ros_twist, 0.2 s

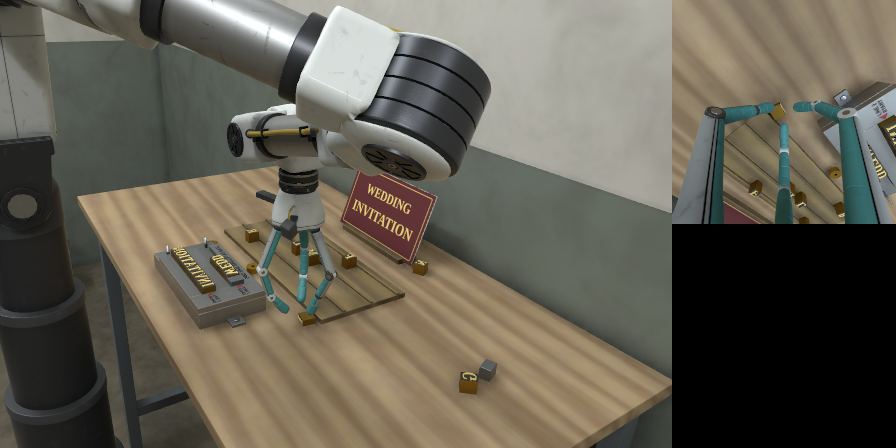R 366 -119 38, 1 -1 -100, -36 93 -1, 33, tips 0 -23 199, 20 12 200, -20 12 200. Base. Camera -24 -813 529, 51 76 -40, 84 -54 3

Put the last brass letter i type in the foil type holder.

twist: {linear: {x: -0.002, y: 0.000, z: -0.031}, angular: {x: 0.02, y: -0.03, z: 0.00}}
gripper: {position: 0.033}
thumb: {thumb_x: 0.000, thumb_y: 0.000, thumb_z: 0.000}
index: {index_x: 0.000, index_y: 0.000, index_z: 0.000}
middle: {middle_x: 0.000, middle_y: 0.000, middle_z: 0.000}
cmd_vel: {linear: {x: 0.000, y: 0.000}, angular: {z: 0.00}}
